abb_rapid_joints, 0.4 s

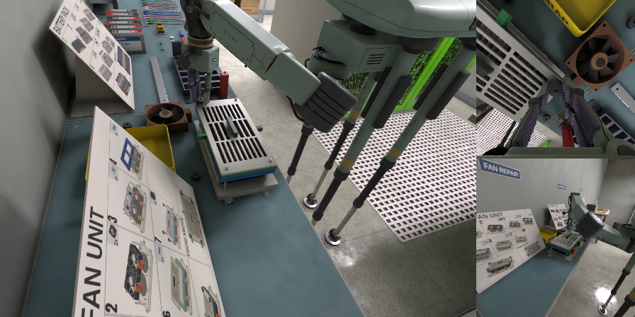R joints -57 108 65 110 63 106 -104, 630 -19 117, 0 0 -100, 68 -74 0, 23. Torso joints 567. Base. Camera 769 623 513, -29 -65 -70, -94 31 9
MoveAbsJ [-56.9,108.3,65.2,110.2,63.4,105.5,-103.6], vmax, fine, tool0;
g_MoveTo 23.1;
Set_torso [566.7];
Set_base [0.0,0.0,0.0];

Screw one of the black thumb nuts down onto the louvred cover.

MoveAbsJ [-56.6,108.0,65.1,109.9,63.8,105.7,-45.8], vmax, fine, tool0;
g_MoveTo 14.7;
Set_torso [565.9];
Set_base [-0.1,0.0,0.0];
